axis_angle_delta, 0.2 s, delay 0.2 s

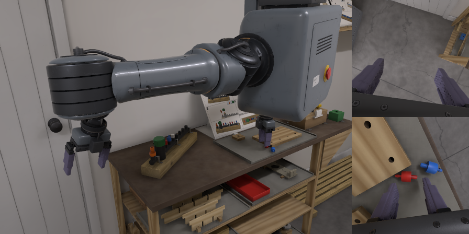R 232 -438 47, 0 0 -100, -78 62 0, 45. L 406 433 269, 31 16 -94, -15 -97 -21, 94. Base. Camera -290 824 692, 61 -71 -36, -77 -64 -5

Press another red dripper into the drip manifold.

right position: 0.0 0.0 -2.4; rotation: 0.94 0.34 0.00 0.5
left position: 0.0 0.0 0.0
base: 0.0 0.0 0.0
